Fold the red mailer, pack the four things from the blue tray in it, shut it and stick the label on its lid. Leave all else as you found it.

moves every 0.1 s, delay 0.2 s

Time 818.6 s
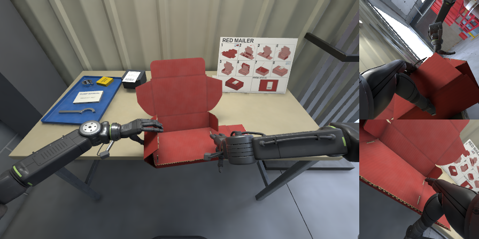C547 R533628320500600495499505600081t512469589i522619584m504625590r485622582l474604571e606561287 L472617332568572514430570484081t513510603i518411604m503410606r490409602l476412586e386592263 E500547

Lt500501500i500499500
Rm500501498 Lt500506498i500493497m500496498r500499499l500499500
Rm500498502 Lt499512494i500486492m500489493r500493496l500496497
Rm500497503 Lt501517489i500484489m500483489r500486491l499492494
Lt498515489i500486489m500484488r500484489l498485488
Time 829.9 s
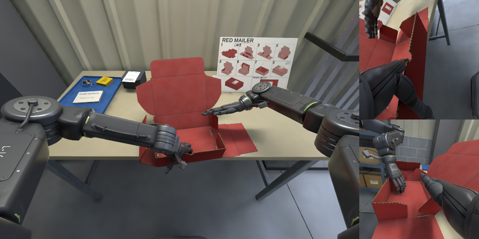C547 R542619349466579448407482533025t547587562i522620582m503629585r485621582l467603572e591568297 L497636316483597481437475427081t513531589i518390590m503389591r490389587l474395570e417564304 E500547

R499514485512501502500
R500514484515500503500e524511479
R501514485518500503500e524514476
R501515486519500503500e522516475
R502515488519500503500
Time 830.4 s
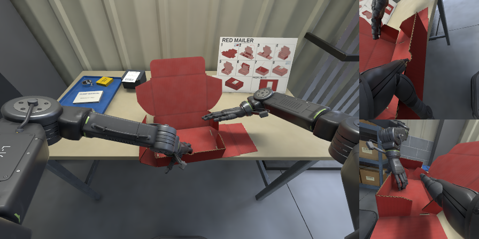C547 R542624345465584459408476530025t547587562i522620582m503629585r485621582l467603571e598570292 L497636316483597481437475427081t513531589i518390590m503389591r490389587l474395570e417564304 E500547

R501516489519500503500 Lt499499499
R501516490519500503500
R501516491519500503500
R500513493514500502500
R499510496508500501500 Lt501501500
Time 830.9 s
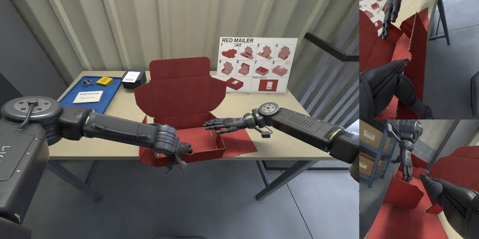C547 R542632341460591486409464521025t547587562i522620582m503629585r485621582l467603572e607575281 L497637316483597481437475427081t512531589i518390590m503389591r490389587l474395570e417564304 E500547

R499508498504500501500 Lm501513507
R499508498t499500500 Lt502501500
R500506498501500500500 Lt500501500
Rt503498502
hold
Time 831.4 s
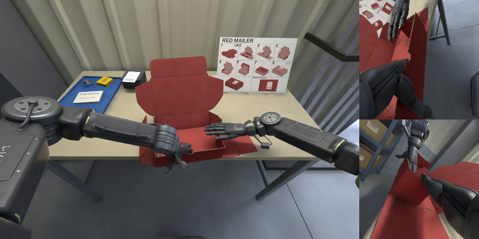C547 R543636340458591499410458516023t544589561i522620582m503629585r485621582l467603572e609579277 L497637316483597481437475427081t513531589i518390590m504389591r490389587l474395570e418564304 E500547

R499503499
Rt505497503
R499501499t504497503
R499491497t504496504 Lm500513506
R499480497
R494472503496500498500t504497503
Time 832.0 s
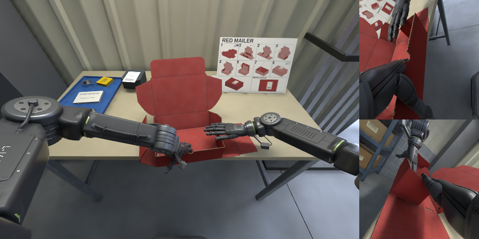C547 R543636340458591499410458516023t545589561i522620582m503629585r485621582l467603572e609579277 L497637316483597481437475427081t513531589i518390590m504389591r490389587l474395570e418564304 E500547

R488470511491500497500t501500500 Lt499500500
R484472517485499496500t499502498
R483476521483499495500t498502498
R487485521481500494500 Lt499499500
R492493519481501494500t499501500
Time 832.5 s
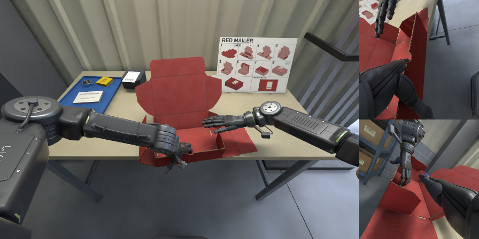C547 R540626342461591490409463519026t549586564i522620582m503629585r485621582l467603572e608574281 L497637316483597481437475427081t512532589i518390590m503390591r490389587l474395570e417564304 E500547

R495497518481502494500 Lt500499500m500512507
R496499516482502494500
R497505509487502495500t499501500 Lt501500500
R499513499
R500517491502500500500e504504496 Lm500512506
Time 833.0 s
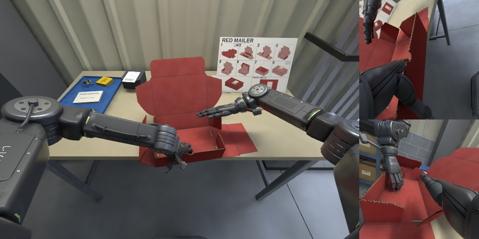C547 R536622351468587463407478529025t547587563i522620582m503629585r485621582l467603572e594572294 L497636316483597481437475427081t512531589i518390590m503390591r490389587l474395570e417564304 E500547

R501517488509499502500
R501515487515499504500
R501514488518499506500 Lm500511506
R501514488519498506500 Lt500501500
R501514490520498506500
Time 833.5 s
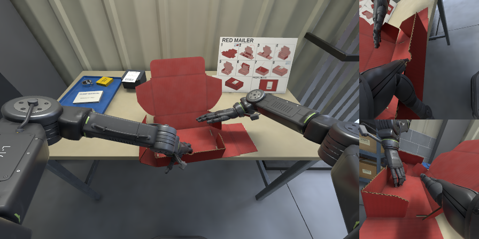C547 R537628348468588466407477528025t546588562i522620582m503629585r485621582l467603572e596574292 L497636316483597481436475427081t513531589i518390590m503390591r490389587l474395570e417564304 E500547

R501515491520498506500
R501515492518498506500l500501499 Lt499500500
R500513494513498505500 Lt498500500
R499510496508498503500
R499508498504499501500t501500500 Lm501511506
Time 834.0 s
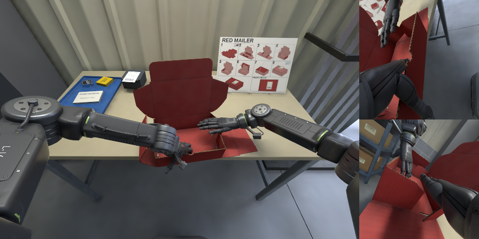C547 R537635345460591493409461516025t546588562i522620582m503629585r485621582l467603572e604580283 L497636316483597481436475427081t513532589i518390590m503390591r490389587l474395570e417564304 E500547

R499509498502499501500 Lt501500500
hold
R499508497501500500500t505497501l500499501
hold
Rt508496501 Lm500511506
